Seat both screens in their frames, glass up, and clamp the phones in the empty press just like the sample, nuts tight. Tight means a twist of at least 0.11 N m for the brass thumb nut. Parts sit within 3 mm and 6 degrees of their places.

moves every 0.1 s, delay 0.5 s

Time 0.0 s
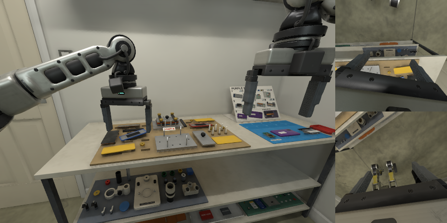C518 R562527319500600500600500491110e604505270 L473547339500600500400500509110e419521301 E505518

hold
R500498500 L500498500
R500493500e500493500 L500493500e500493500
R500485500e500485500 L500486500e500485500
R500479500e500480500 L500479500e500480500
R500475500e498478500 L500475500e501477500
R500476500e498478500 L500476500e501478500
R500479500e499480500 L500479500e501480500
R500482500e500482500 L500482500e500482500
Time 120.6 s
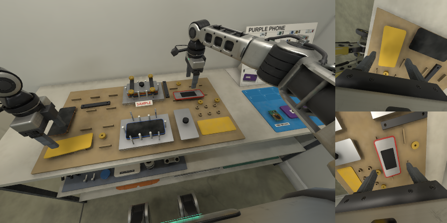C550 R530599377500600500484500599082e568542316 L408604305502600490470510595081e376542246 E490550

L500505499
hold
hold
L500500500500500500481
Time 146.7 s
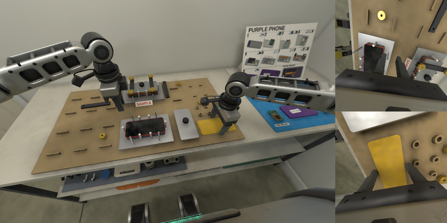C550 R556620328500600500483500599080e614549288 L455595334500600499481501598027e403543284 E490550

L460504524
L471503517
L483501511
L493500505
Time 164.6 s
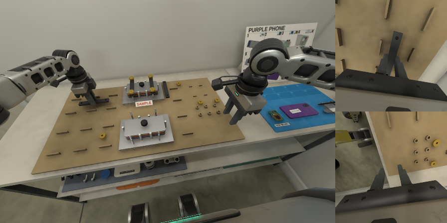C550 R556593317500600500483500599036e620539283 L413613358500600500480500598019e409548286 E490550

L538499472499469499500e492503493
L538500472499469499500e495504495
L538500472500469500500
L538500472500469500500
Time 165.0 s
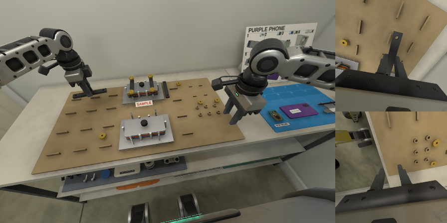C550 R556593317500600500483500599036e619539283 L419597353500600501463499593019e402541283 E490550

L539500472499469499500
L539500472499469499500
L538500472500469500500
L537499474500470500500
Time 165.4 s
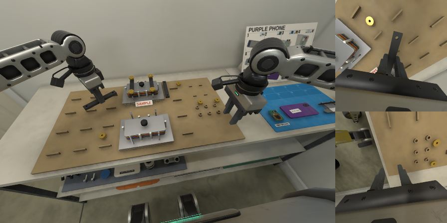C550 R556592317500600500483500599036e619539283 L436596341500600500425500566019e398542280 E490550

L533500476500473499500e510503507
L523504483499481499500
L512508491499489500500
L504508497
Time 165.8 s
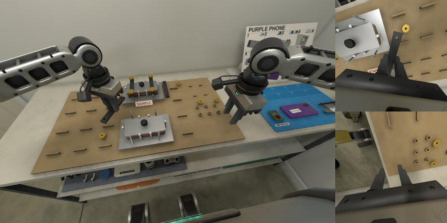C550 R556592317500600500483500599036e619539283 L452596329500600500403500525019e399544280 E490550

L501506500
L500503500
hold
hold
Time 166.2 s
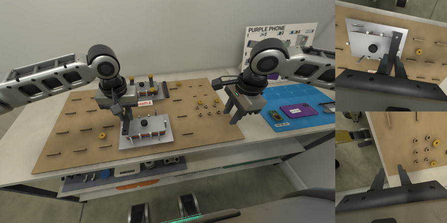C550 R556593317500600500483500599036e619539283 L466597319500600500401500487019e404547283 E490550

hold
hold
hold
hold
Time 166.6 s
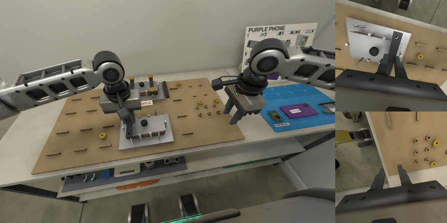C550 R556593317500600500483500599036e619539283 L467600318500600500401500483019e404548284 E490550

hold
L500500500
L500502500
L500504500
L500505500
L500504500
L500504500
L500505500
L500505500
L500504500
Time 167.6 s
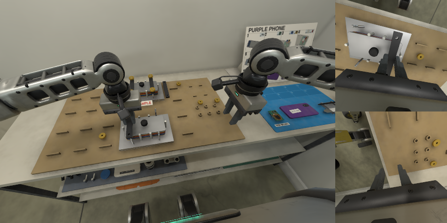C550 R556593317500600500483500599036e619539283 L467600318500600500401500483019e404549283 E490550

L500504500501499500500
L500505500
L500505500500500500500
L500505500
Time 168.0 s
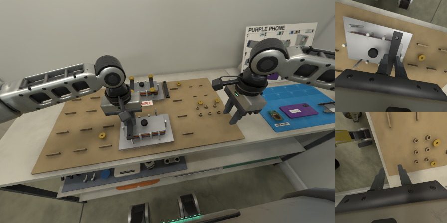C550 R556593317500600500483500599036e619539283 L467603318500600500401500483019e404550283 E490550

L500504500
L500504500
L500503500
hold
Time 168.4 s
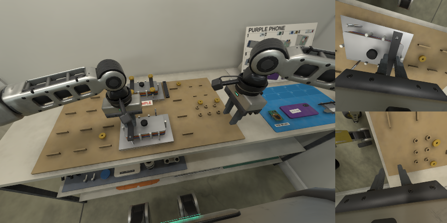C550 R556593317500600500483500599036e619539283 L467604318500600500402500482019e404551283 E490550

L500501500
hold
hold
L500501500500500500514
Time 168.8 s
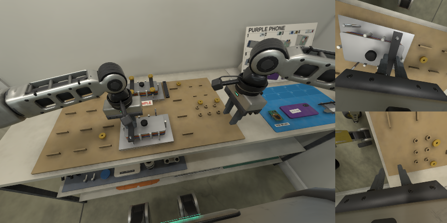C550 R556593317500600500483500599036e619539283 L467607318500600500402500483019e405552283 E490550

L500501500500500500509
hold
hold
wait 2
L500493500
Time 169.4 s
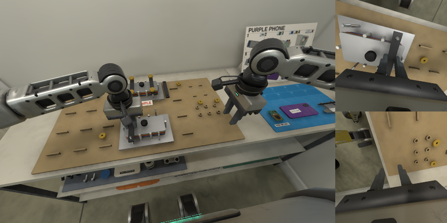C550 R556593317500600500483500599036e619539283 L467607318500600500402500483033e405552283 E490550

L500485500
L500475500
L500468500
L500472500
L500482500
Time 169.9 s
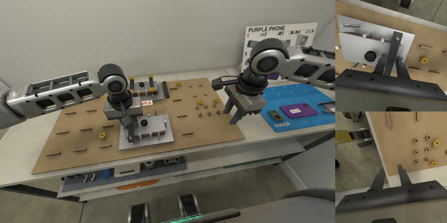C550 R556593317500600500483500599036e619539283 L467607318500600500402500483028e405552282 E490550

L500491500
hold
hold
hold
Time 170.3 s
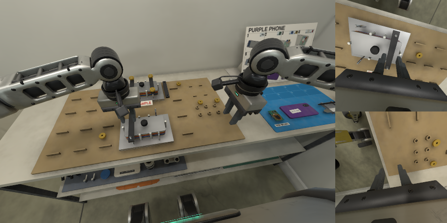C550 R556593317500600500483500599036e619539283 L467597318500600501402500483028e404548283 E490550

B500500503
B500500514
B500500529
B500500543
L499500499 B500500554
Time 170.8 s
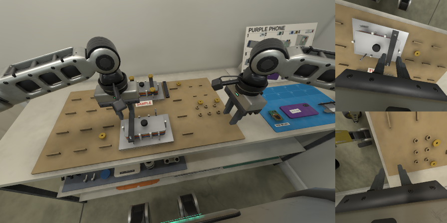C550 R556593317500600500483500599036e619539283 L467592318500600500402500483028e404546284 E490550

R499500500 B500500563
L499500500 B500500569
B500500571
B500500569
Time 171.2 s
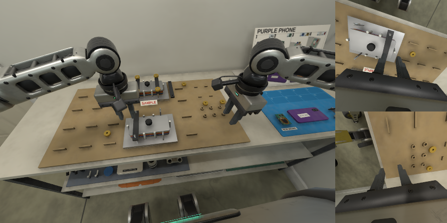C550 R556593317500600500483500599036e620539281 L467592318500600500402500483028e405546286 E490550

B500500563
B500500555
B500500545
B500500532
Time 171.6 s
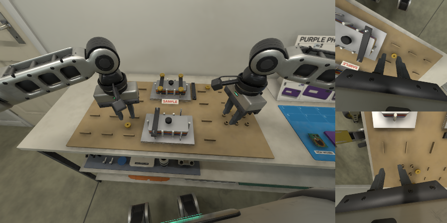C550 R556593317500600500483500599036e621539280 L467592318500600500402500483028e406546287 E490550

R501500500 L501500500 B500500516
L502500500
hold
hold
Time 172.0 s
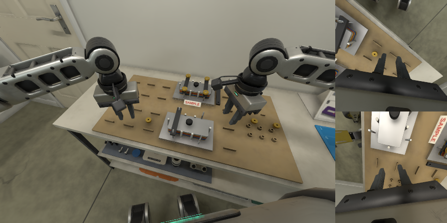C550 R556593317500600500483500599036e620539281 L467592318500600500402500483028e405546286 E490550

hold
R502501505500505500491 L499500501500506500500
R505501511500513500500 L497500502500513500500
R509502521500523500500 L494500504500523500500
